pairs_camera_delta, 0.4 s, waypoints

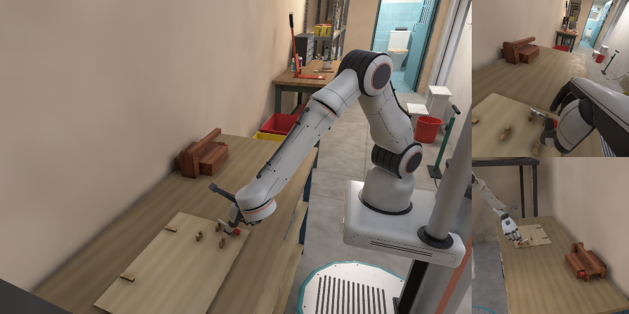R -14 225 982, -38 73 57, 39 -44 81, 8, tips 25 46 153, 25 89 155, 9 62 104, -14 57 92, -30 56 83. Base. Camera 710, -3 -88 -47

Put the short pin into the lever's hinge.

position x=-25 y=+7 z=+23 rotation rx=+0.1 ry=-0.2 rz=+0.3 grip=-2 thumb thumb_x=+0 thumb_y=-1 thumb_z=+0 index index_x=+0 index_y=-2 index_z=+0 middle middle_x=+0 middle_y=+0 middle_z=+0 ring ring_x=+0 ring_y=+0 ring_z=+1 little little_x=+0 little_y=+0 little_z=+1 | base forward=+0 left=+1 turn_left=+0.0
